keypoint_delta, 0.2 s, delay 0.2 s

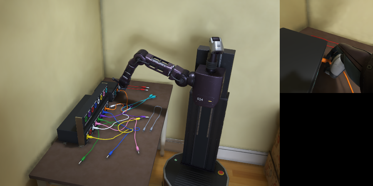R -160 1021 1886, -43 89 15, 33 1 94, 0, tips 9 32 89, 15 49 92, 5 38 53, -9 36 47, -18 35 43. Base. Camera 1054, 1 48 88, 100 -1 0

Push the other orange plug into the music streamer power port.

R496500500500500498500500498t510522483i506474479m500500500r500499500l500500500 B500500500
